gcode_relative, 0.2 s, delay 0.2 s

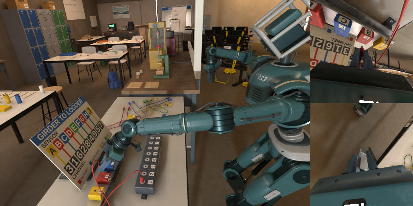R 318 -410 219, -8 6 -99, 65 76 -1, 29. L 732 456 149, 60 24 -77, -38 92 -1, 13. Base. Camera 359 938 672, 25 -87 -42, -97 -25 -6

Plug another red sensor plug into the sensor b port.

T2 G91 G1 X0.1 Y0.3 Z-5.4 A0.0 B0.0 C0.0 S0.0
